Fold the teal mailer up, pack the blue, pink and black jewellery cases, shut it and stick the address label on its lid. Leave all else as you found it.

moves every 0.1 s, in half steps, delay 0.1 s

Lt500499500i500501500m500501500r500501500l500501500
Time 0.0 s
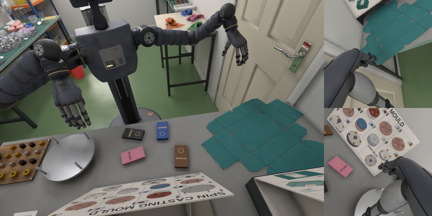C546 R421599345500600500543500410096t515488623i521606624m504606625r487607622l472604602e339588360 L583612439500600500457500590096t515512623i521394624m504394625r487393622l472396602e544612515

L508512496491502497500t500491501i500509501m500509500r500509500l500507504
L518530489477506492500t500489501i500513501m500512500r500512500l500508504
L527544484468506489500t500485501i500514501m500512500r500512500
L531548483466506488500t500487500i500512500m500512500r500512500l501507503
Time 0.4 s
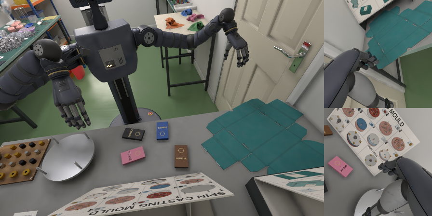C546 R421599345500600500543500410096t515488623i521606624m504606625r487607622l472604602e339588360 L586616437504599488460512591084t515503624i521405625m504403625r487403622l472402606e542619514

L529546485466508488500t500487500i500512500m500512500r500512500l501508503
L529546485466508488500t500487500i500511500m500512500r500512500l500515503
L529548483466508488500t500487500i500512500m500512500r500512500l500516501
L529548483466508488500t500489500i500510500m500512500r500512500l500512500
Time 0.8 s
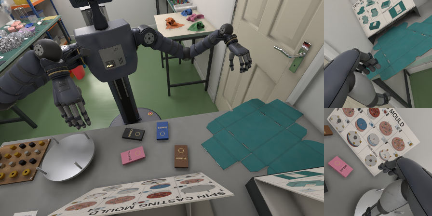C546 R421599345500600500543500410096t515488623i521606624m504606625r487607622l472604602e339588360 L593626432511592462467539586053t515487624i521420626m504418625r488417622l472416610e533637510

L529546483466506488500t500497500i500503500m500501500r500507500
L529548483466506488500t501483497i500510498m500505499r500505500l500503500
L529548483466508488500t500501500i500502500m500501500
L529548483466508488500t501488498i500509499m500507499l500502500
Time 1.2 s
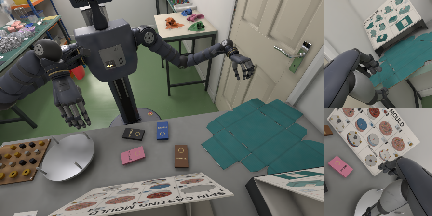C546 R421599345500600500543500410096t515488623i521606624m504606625r487607622l472604602e339588360 L600636427515578439476563574032t516474624i521430625m504425625r488427622l473424609e525649503

L527550482466506488500t499506501i500497501m500502500
L526550479466506488500
L525550477466506488500
L520550473466504488500
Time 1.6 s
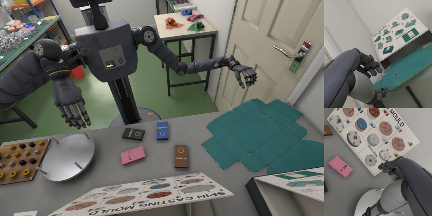C546 R421599345500600500543500410096t515488623i521606624m504606625r487607622l472604602e339588360 L606646422517557420486582555033t515476624i521429626m504428625r488428622l472426609e522654491

L515552469467502491500
L510552465467500491500
L505536474475498493500
L502516488
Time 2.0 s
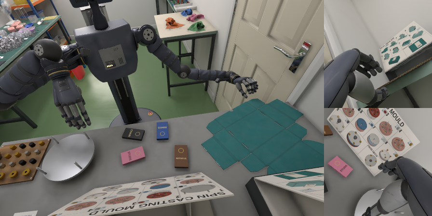C546 R421599345500600500543500410096t515488623i521606624m504606625r487607622l472604602e339588360 L609656415520533408493594532035t515478624i521428626m504428625r488428622l472426609e525651478

L500504500498500499500
L499500502
hold
Lt500499500i500502500r500501500l500501500
L501500496t500495500i500506500m500504500r500505500l500505500
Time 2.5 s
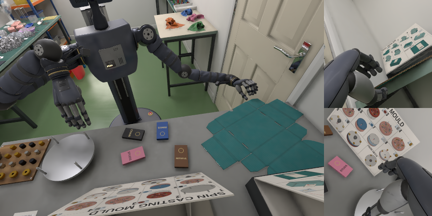C546 R421599345500600500543500410096t515488623i521606624m504606625r487607622l472604602e339588360 L609657414520530407493595530035t515478624i521428626m504428625r488428622l472426609e526650476

L501500490
L503500486i500506500m500504500r500505500l500505500
L503500486t500496500i500506500m500504500r500505500l500505500
L503500486t500496500i500506499m500504500r500505500l500505500
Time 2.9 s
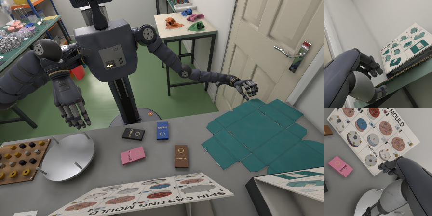C546 R421599345500600500543500410096t515488623i521606624m504606625r487607622l472604602e339588360 L610657412520531407493595530025t515473624i521434626m504432625r488433622l472431609e527649475

L503500486t500496500i500506499m500504500r500505500l500505500
L503500486t500496500i500506500m500504500r500505500l500505500
L503500484t500496500i500504500m500504500r500505500l500505500
L503500484t500496500i500504500m500504500r500505500l500505500
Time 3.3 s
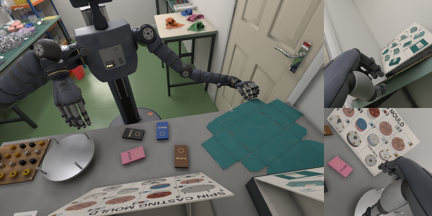C546 R421599345500600500543500410096t515488623i521606624m504606625r487607622l472604602e339588360 L610657409520531407493595530015t515469624i521442625m504437625r488439622l472437609e528647473

L503500486t500496500i500505500m500504500r500505500l500505500
L503500486t500496500m500504500r500505500l500505500
L503500486t500495500i500505500m500504500r500505500l500505500
L503500491t500500499i500503500m500504500r500504500l501504500
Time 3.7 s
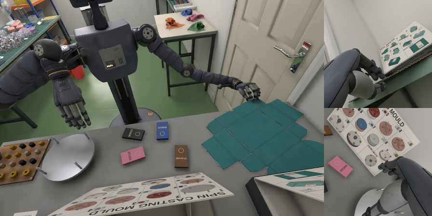C546 R421599345500600500543500410096t515488623i521606624m504606625r487607622l472604602e339588360 L611657406520531407493595530006t515465624i521447626m504442625r488445622l472443609e530645471

Lt500501500i500501500m500504501
Lm500504500
L498500499t500498500i500502499m499500500r500503500l500502500
Lt501490497i499506498m500501499r500504500l500504500
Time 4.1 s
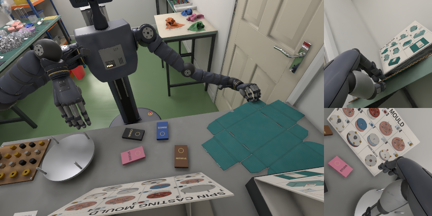C546 R421599345500600500543500410096t515488623i521606624m504606625r487607622l472604602e339588360 L611657405520531407493595530004t515466625i521448626m504446626r487449622l473447609e530644471

Lt502483494i499510496m500502498
L500500500t502479492i499512495m501504498r501504498
Lr501505498
Li499512495
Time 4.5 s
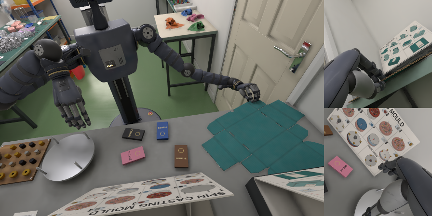C546 R421599345500600500543500410096t515488623i521606624m504606625r487607622l472604602e339588360 L611658404520531407493595530000t515464624i522450625m504449624r487451622l473451609e530644471

L493500502502498501500t503474489i498515493m500503498r501505498
L476500509502494501500t503473488i497516493
L462502512500490500500t503472488m500504498r501506497
L457502515500488500500i500517492
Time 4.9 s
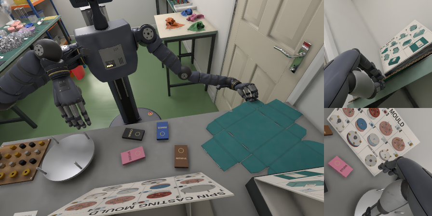C546 R421599345500600500543500410096t515488623i521606624m504606625r487607622l472604602e339588360 L608657406523531408493595530000t515463624i520450625m504449623r487451622l473451609e525650471

L457502515500490500500
L459502515500490500500
L459502513499490502500
L457502513499488502500
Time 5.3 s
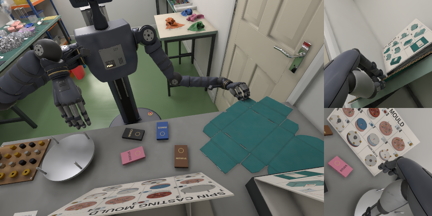C546 R421599345500600500543500410096t515488623i521606624m504606625r487607622l472604602e339588360 L599657409531531410490595530000t516463624i523450625m504450623r487452622l473451609e510661473

L457500513500488500500
L458500511500490500500
L458500511500490500500
L457500513500490500500t502473488m500502499
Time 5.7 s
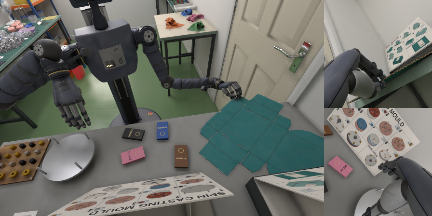C546 R421599345500600500543500410096t515488623i521606624m504606625r487607622l472604602e339588360 L590657412538531413487595529000t516463624i523450625m504450623r487452622l473451609e496668473

L457500513500490500500
L458502511500490500500
L457502508500490500500e442510509
L459500509500488500500e443510523
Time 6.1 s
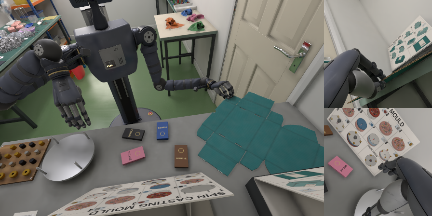C546 R421599345500600500543500410096t515488623i521606624m504606625r487607622l472604602e339588360 L581658414546531417485595527000t516463624i523450625m504450623r487452622l473451609e483671473

L459500509500488500500e446508528
L457500508500490500500e448506529
L457500508500490500500e448502529
L457500508500490500500e448500529
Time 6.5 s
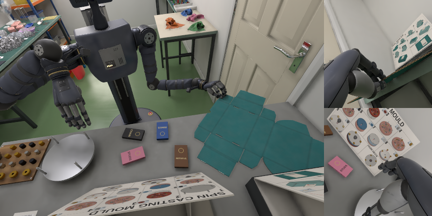C546 R421600345500600500543500410096t515488623i521606624m504606625r487607622l472604602e339588360 L572657416553531421483595526000t516463624i523450625m504450623r487452622l473451609e470673479

L458500506500490500500e448498527
L458500506500490500500e449496525
L466500505500492500500e459496520
L484500503t501473488i496518492r501505497e480498510
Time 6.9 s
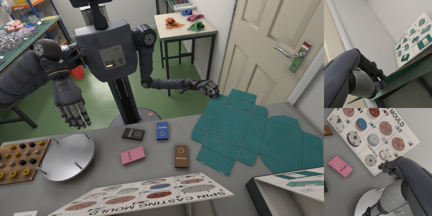C546 R421599345500600500543500410096t515488623i521606624m504606625r487607622l472604602e339588360 L563657418559531426481595525000t516463624i523450625m504450623r487452622l473451609e459672485

Le495500502
L500502500
hold
Lt500484494i498510496m500501500r501503499
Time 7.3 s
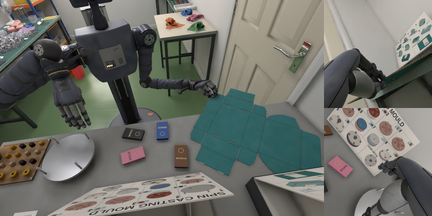C546 R421599345500600500543500410096t515488623i521606624m504606625r487607622l472604602e339588360 L561657418560531426481595524000t516463624i522451625m504450623r487453621l473451609e456672485

Lt500498500i500501500m500501500r500501500e502500513
L499500502t500501500i500499500m500499500r500499500l500498500e504500520
Lt500502500i500497501m500497500r500497500l500497500e502500518
L495500507t500502499i500497501m500495500r500495500l500496500e498500523
